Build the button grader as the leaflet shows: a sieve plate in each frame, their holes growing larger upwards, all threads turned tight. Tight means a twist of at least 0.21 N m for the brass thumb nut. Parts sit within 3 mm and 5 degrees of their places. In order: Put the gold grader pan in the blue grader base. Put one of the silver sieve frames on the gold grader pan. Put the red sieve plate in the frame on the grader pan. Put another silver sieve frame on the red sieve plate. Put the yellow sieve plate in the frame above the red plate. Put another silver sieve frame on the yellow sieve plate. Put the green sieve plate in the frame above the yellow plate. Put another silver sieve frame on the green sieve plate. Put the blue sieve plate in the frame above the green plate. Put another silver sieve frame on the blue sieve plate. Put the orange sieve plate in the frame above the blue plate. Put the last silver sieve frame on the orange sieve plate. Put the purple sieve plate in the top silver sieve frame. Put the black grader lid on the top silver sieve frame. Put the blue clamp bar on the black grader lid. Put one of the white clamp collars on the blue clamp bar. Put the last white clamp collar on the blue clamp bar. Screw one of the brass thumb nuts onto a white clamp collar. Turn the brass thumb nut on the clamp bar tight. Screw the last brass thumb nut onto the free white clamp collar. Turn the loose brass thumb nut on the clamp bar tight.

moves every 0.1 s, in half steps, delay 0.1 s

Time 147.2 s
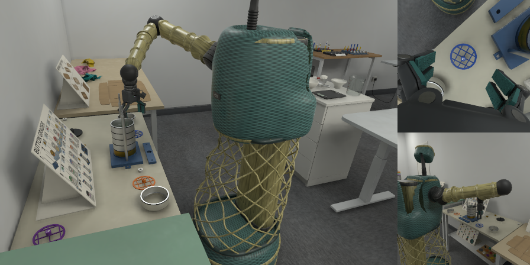C526 R419646587500600500442500419112e439541695

R501526498e493512496
hold
hold
hold
R500516500500500500460
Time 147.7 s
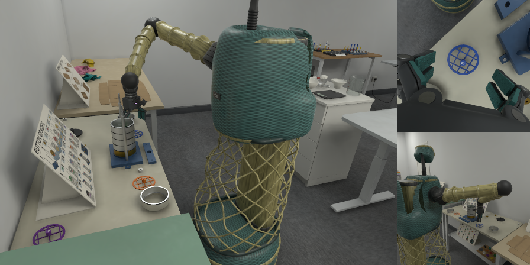C526 R419653587500600500442500419112e437543694

R499532502500500500460
R499544502500500500460
R499544502500500500460
R500536500500500500470
R502526501
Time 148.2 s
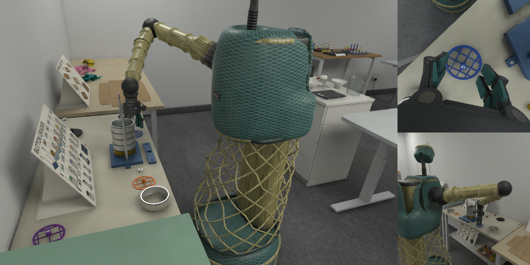C526 R419662587500600500442500419072e433544690

R502514501
hold
hold
hold
hold
hold
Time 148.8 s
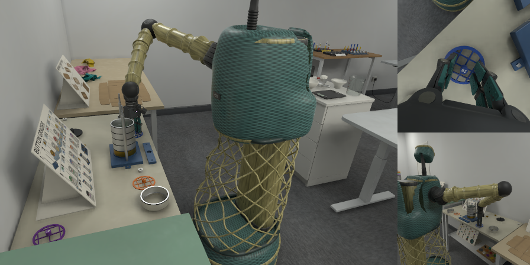C526 R419665587500600500442500419042e432545689

R501500498500500500460
R501500498500500500460
R501498498500500500460
hold
hold
R500500500
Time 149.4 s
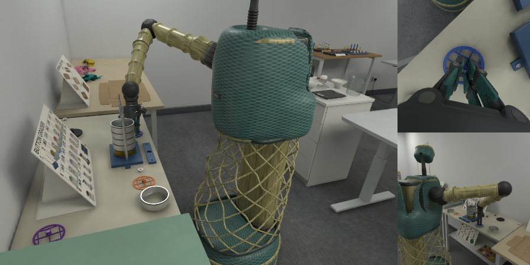C526 R419665587500600500442500419011e432545689

hold
R500496500
R501484498
R500466497
R500442497
R501416498e533488533
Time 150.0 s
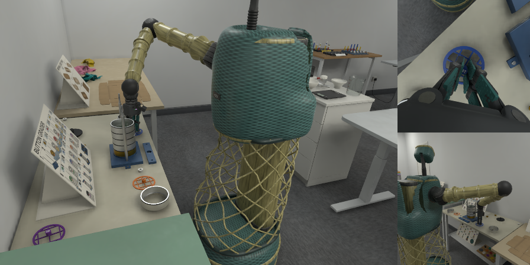C526 R419658587500600499442500419010e435543692

R500398500e537488534
R498392499e534486528
R500392497e531486526
R500392497
R500392497
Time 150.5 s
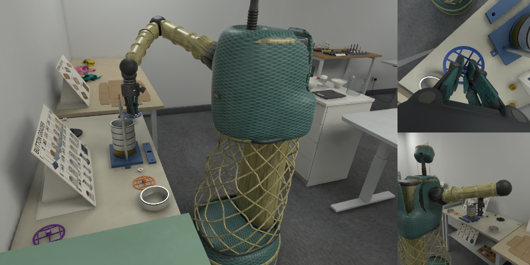C526 R419633587500600499442499419010e443541699

R500392494
R499394486
R499398470
R499406452
R501412438
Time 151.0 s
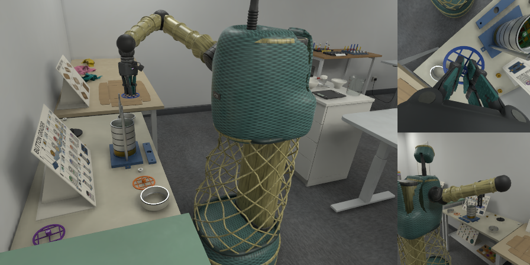C526 R419603582500600500442500419010e446528698

R502424423
R501436415
R502448405
R500458401500500500500
R501468396
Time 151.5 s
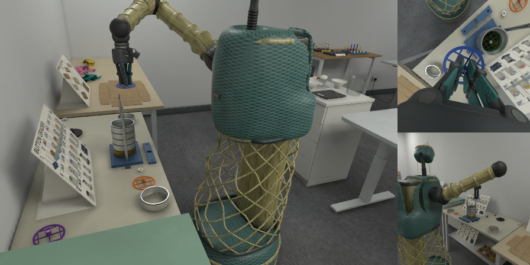C526 R419587559500600501442501419010e438506675

R503476395
R502496399
R502522405
R501554428
R500586460
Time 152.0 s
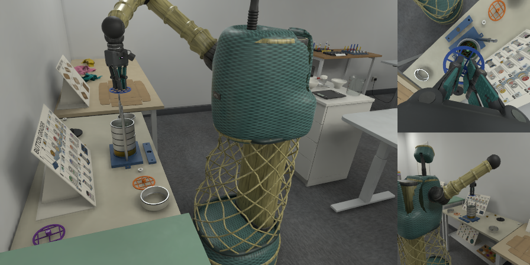C526 R420589533500600501442501419010e430496648

R499604489
R499606502
R500592503
R502568501
R502540501
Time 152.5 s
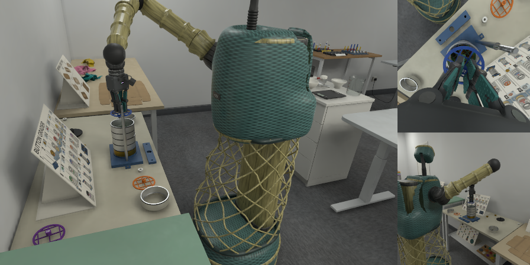C526 R420612532500600500442501418010e423503641

R502516501
hold
hold
R500516500
R500532503
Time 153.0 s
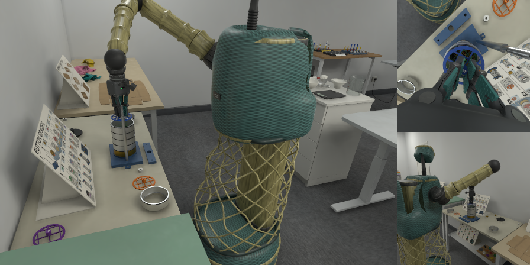C526 R420615532500600500442500419010e421505640

R502540501
R502538501
R502536501
R500532500
R501526498
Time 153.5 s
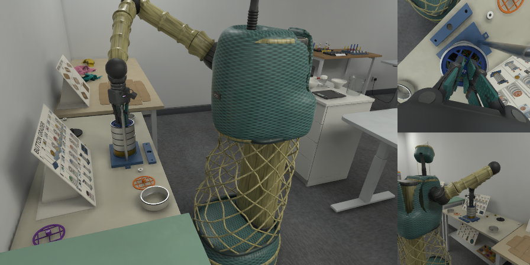C526 R420626532500600500442500419010e419508637

R501520498
hold
hold
hold
R500500500
R500500500500502500510
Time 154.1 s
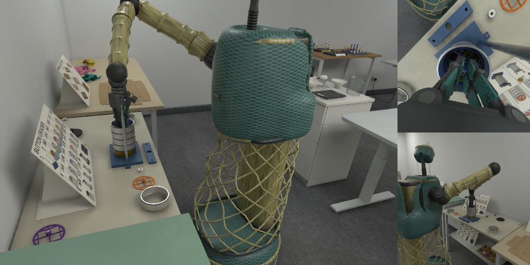C526 R420629532500600500442500419010e417510635

R500500500500502500506
hold
hold
hold
hold
R501476498500500500525
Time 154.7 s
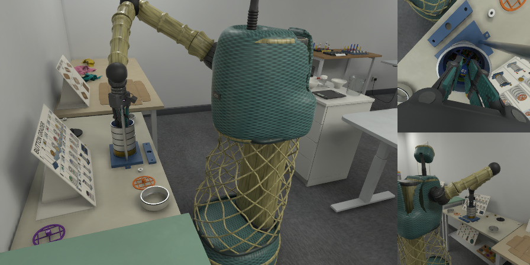C526 R420629532500600500441500419017e417510636

R501448498
R501418498
R501402498
R500392500
R500392497
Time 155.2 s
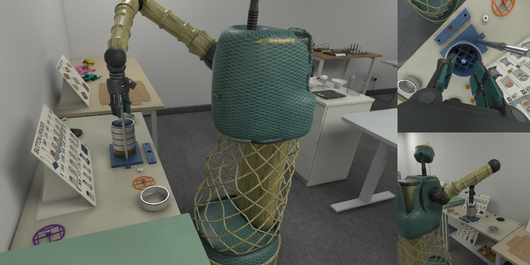C526 R420608532500600500441500419042e424502643

R505392488
R514402475
R530438446
R544476420
R550508406
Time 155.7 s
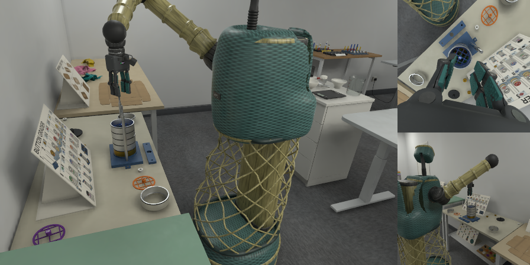C526 R426588522500600500441500419042e428492636

R553524406
R553532409
R553534409
R553534406
R553534406
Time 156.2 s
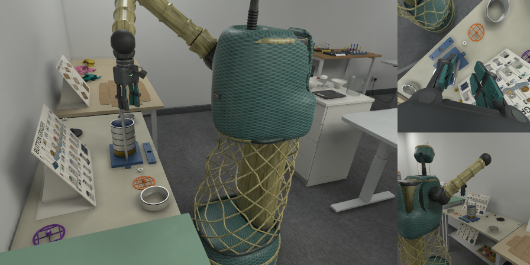C526 R440595497500600501441501419042e426490606

R552536408
R552538411
R552542411
R552546411e516514388
R548554415499500502500
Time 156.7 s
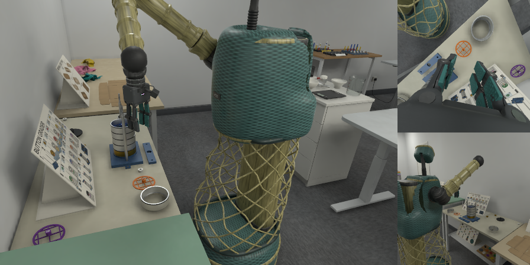C526 R454606473500600501441501419042e429492577

R546560418
R542570426
R538578433
R532588443
R526596454e511552422
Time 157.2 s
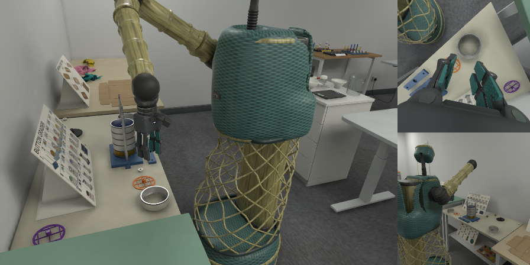C526 R465622456500600501441501419042e432500555

R516602472e509552434
R510602485e503554447
R502582494e498546465
R500558500e498532477
R499528502e499516489
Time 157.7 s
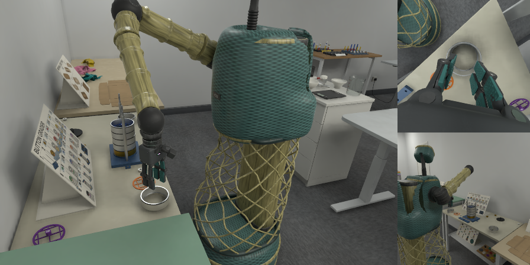C526 R468647450500600500441500419042e433515538

R500510500e501504496
hold
hold
R500508500500500500540
R500518500500500500540
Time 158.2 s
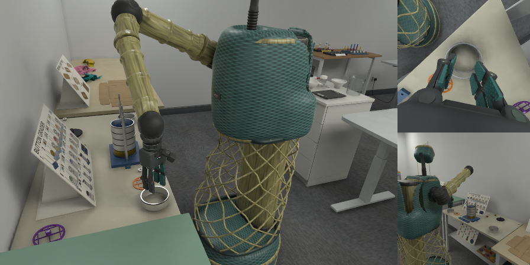C526 R468649450500600500441500419044e433516537

R500524500500500500540
R500524500500500500540
R502524501500500500528
R502524501
R500524500
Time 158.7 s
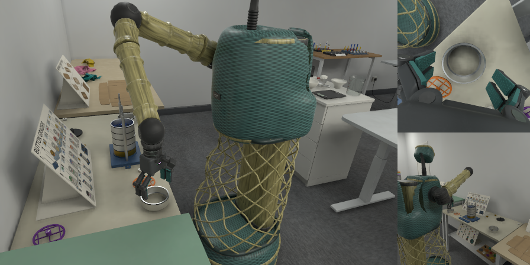C526 R468656450500600500441500419112e433520535

R500524497
R500528500
R500532500
R500532500
R500530500e504514485
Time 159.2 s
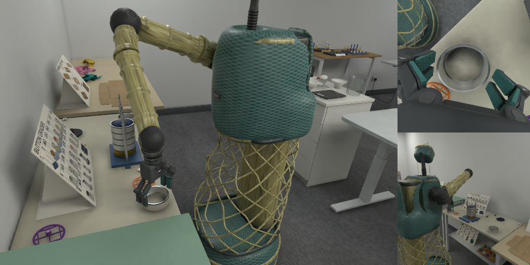C526 R468663450500600500441500419112e433524532

R502520501
hold
hold
hold
hold
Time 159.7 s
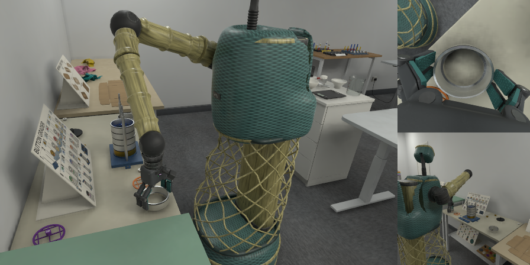C526 R468666450500600500441500419112e433526530

R500500500500500500460
R500500500500500500460
R500500500500500500460
R500500500500500500460
R500498500500500500490
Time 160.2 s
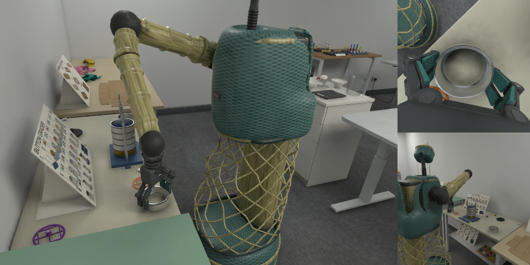C526 R468666450500600500441500419102e433526531

R500498500500500500490
R500492500500500500490
R500474500
R501454498
R503424500
R500402500e504442535
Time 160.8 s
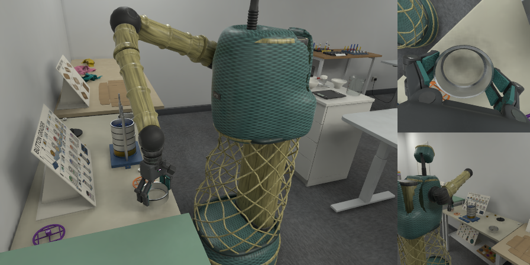C526 R468659450500600500441500419102e433523533

R500392500e506436539
R501390498
R501390498
R498392499
R498392499e509450539
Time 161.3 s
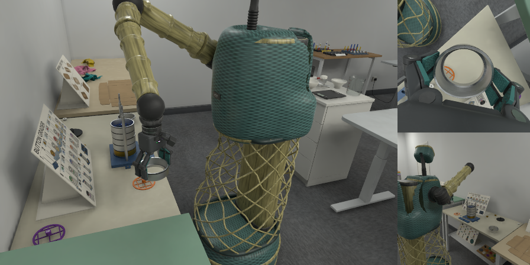C526 R468631450500600500441500419102e434508543

R497394503e510450540
R486404525e501452558
R470422551e488460576
R456442573e478468591
R450458586e475476597
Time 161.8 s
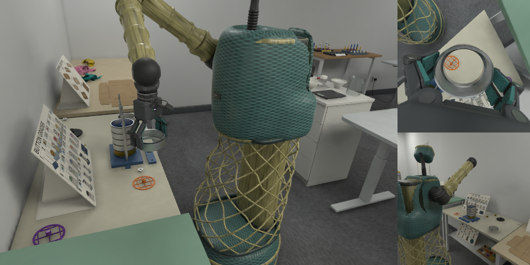C526 R462605459500600499441500419102e433493563

R449466591e477480601
R449468591e480484604
R448470589e483490604
R448470589e487492605
R448470589e490494604
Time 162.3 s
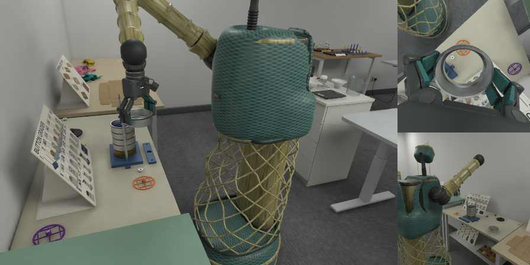C526 R450597481500600499441499419102e428490586

R449470591e493496607
R449470591e496500607
R448470589e499504607
R448470589e505508606
R448470589e509512604
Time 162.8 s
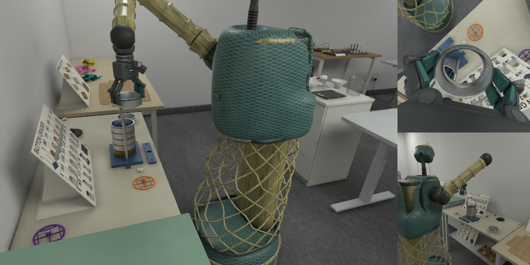C526 R434588508500600499441500419102e427490621

R448470589e511514604
R448476589e511518598
R450500584e506526586
R459530570e500532565
R476568540e487534528
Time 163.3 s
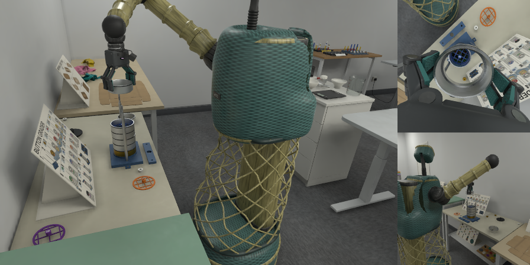C526 R422585529500600499441500419102e429495643

R492596512e475532492
R500608500e471532475
R501602498e473532477
R502578501e477528481
R500552503e485518487
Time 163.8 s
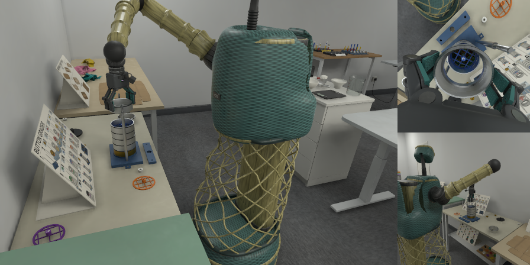C526 R420611532500600500441500419102e422505642

R501526498
hold
hold
hold
hold
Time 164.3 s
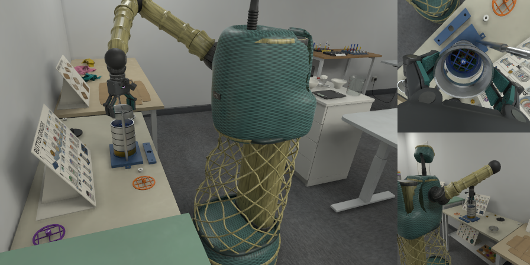C526 R420615532500600500441500419102e421506641

hold
R500518500
R502536501
R500540503
R500532500
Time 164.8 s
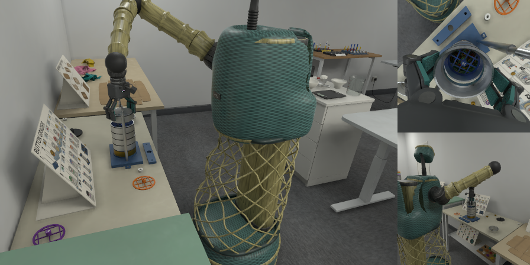C526 R420621532500600500441500419102e419509639

R501524498
R503516500500498500500
R500508500
R500502500
hold
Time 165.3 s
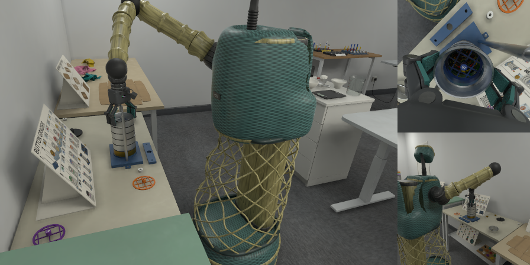C526 R420625532500600500442500419102e418510638

hold
R501500498500500500510
hold
hold
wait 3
R500476500
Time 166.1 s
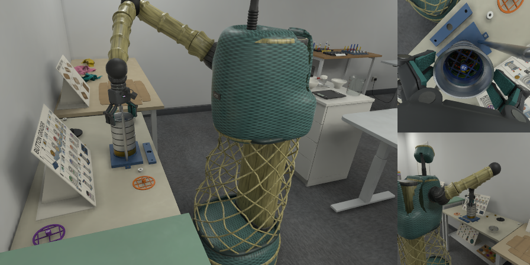C526 R420625532500600500442500419112e418510638

R500448500
R501416498
R504398495
R510392482
R517400467
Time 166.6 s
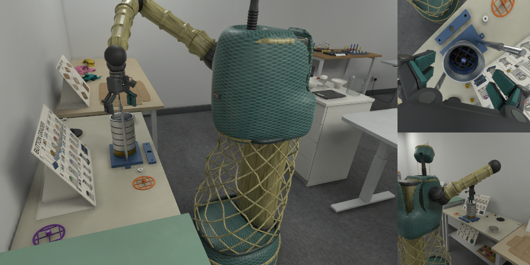C526 R421606532500600500442500419112e424502643

R532422443
R547448422
R555482410
R556508406
R556528409
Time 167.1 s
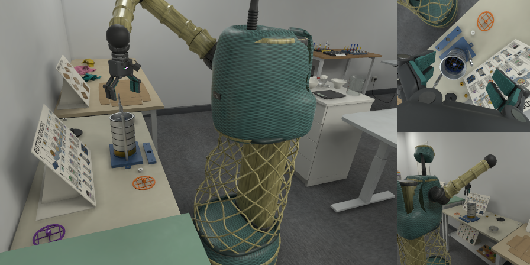C526 R432592514500600500442500419112e426492623

R555540410
R552552413
R550562416
R544574427
R539584436e497526398
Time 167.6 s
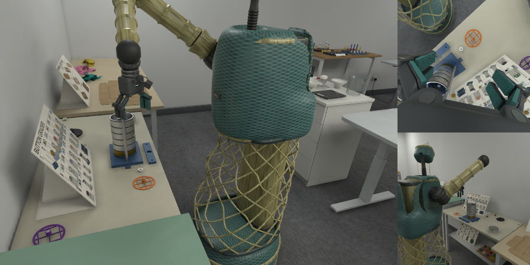C526 R446604491500600501442501419112e424494593

R533594449
R525602461
R515610476
R508614488
R504612495
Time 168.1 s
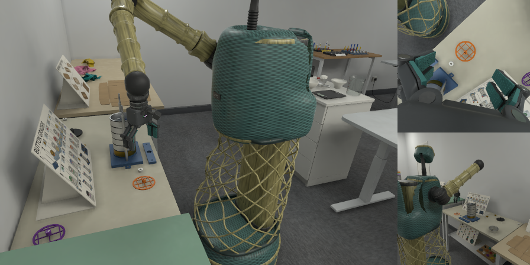C526 R452631480500600501442501419112e422506572

R501606498e490550450
R502586501
R502560501
R500528503
R499508502
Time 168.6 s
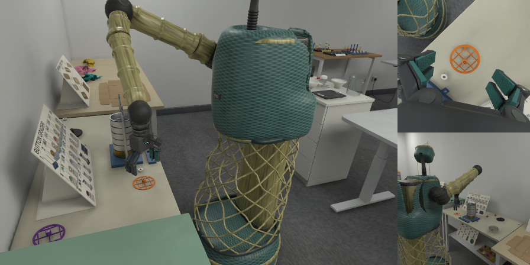C526 R453653479500600500442500419112e420516563

hold
hold
R498516499500500500460
R497532497500500500460
R497544497500500500460
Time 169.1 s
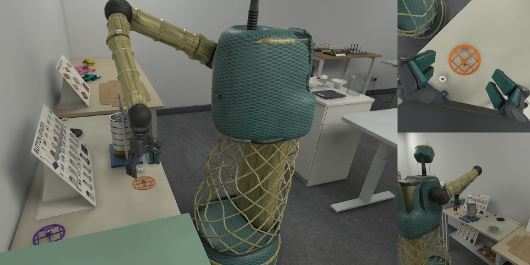C526 R452657479500600500442500419098e419518562

R498546496500500500460
R500538497500500500468
R500528500
hold
R500504500
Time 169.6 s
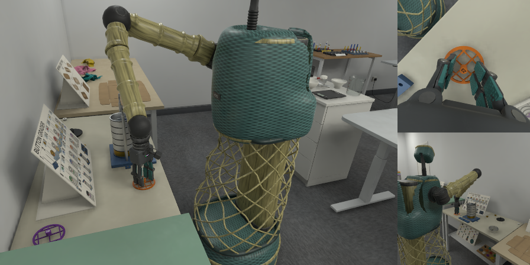C526 R452665479500600500442500419042e418524558

hold
hold
R500500500500500500460
R500500500500500500460
R500500500500500500460
R500498500500500500472
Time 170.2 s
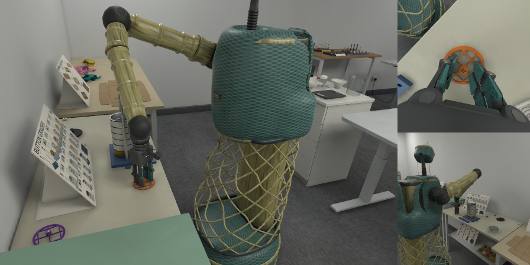C526 R452666479500600500442500419028e418524558

hold
hold
hold
R501498498
R501484498
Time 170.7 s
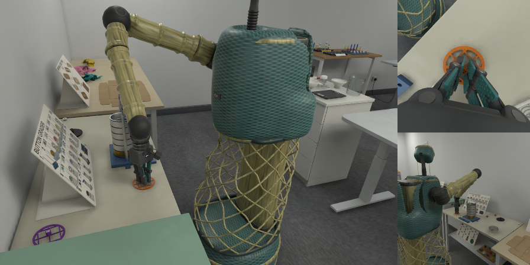C526 R452665479500600500442500419010e418524558

R500464500
R500436500
R502410501
R500392500e515434541
R500388500e517436545
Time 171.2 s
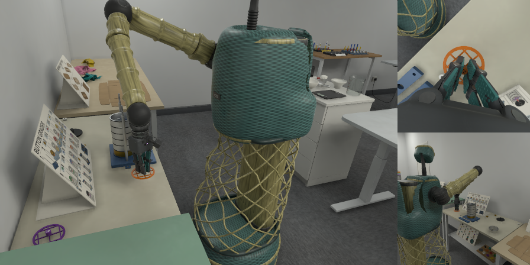C526 R452650479500600500442500419010e419516564

R501388498
R500390500
R496388505
R491390514
R482394527
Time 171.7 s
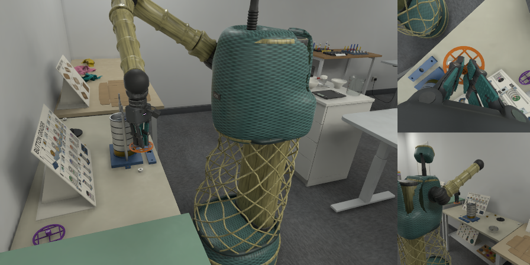C526 R451616480500600500442500419010e424498581

R472402542e511458580
R465414557
R460424569
R454436579
R450446584
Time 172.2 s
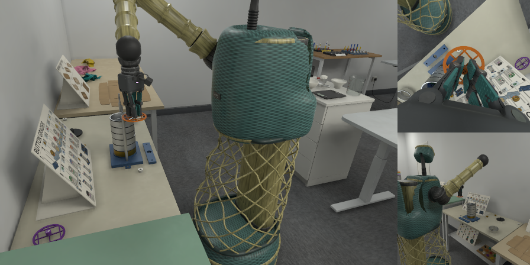C526 R442594496500600499442500419010e426491606

R448456587
R445462590
R445470593
R444478597
R447502591
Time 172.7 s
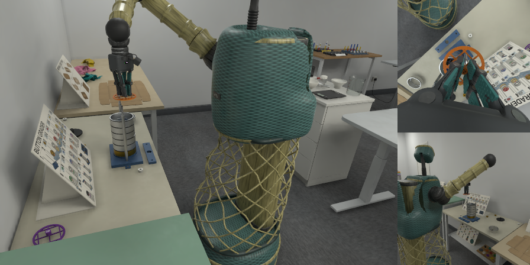C526 R427584520500600499442500419010e427494636

R453538578
R466572555
R484596525
R498594506
R503572500
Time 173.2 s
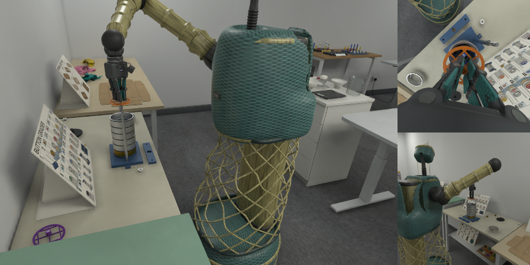C526 R420600533501600500442501419010e425502646

R502542501
R500516500
R501504498
hold
hold
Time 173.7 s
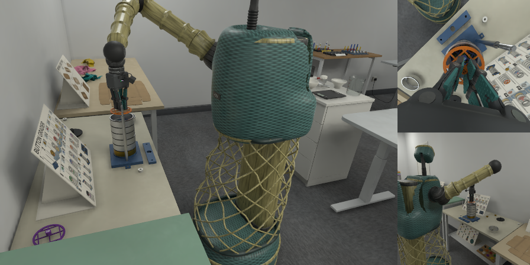C526 R420608532500600500442500419010e422506644

hold
R501516498
R501532498
R501540498
R501538498
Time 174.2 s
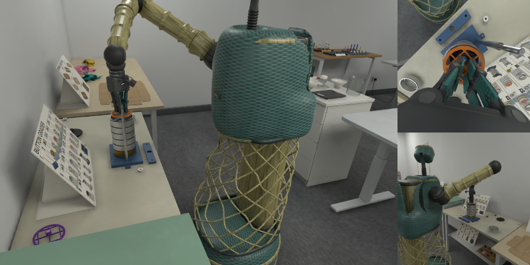C526 R420612532500600500442500419010e421507643

R500538500
R500532500
R501526498
R503518500
hold
